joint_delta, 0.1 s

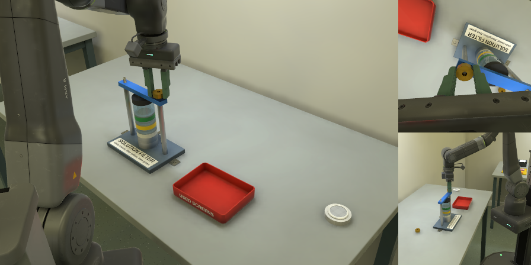R joints 18 24 87 0 69 8, 465 -204 200, 0 0 -100, 44 90 0, 28. Torso joints 457. Camera -444 -193 668, 83 -10 -55, -14 -99 -4

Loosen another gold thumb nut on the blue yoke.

R500500499499501195472
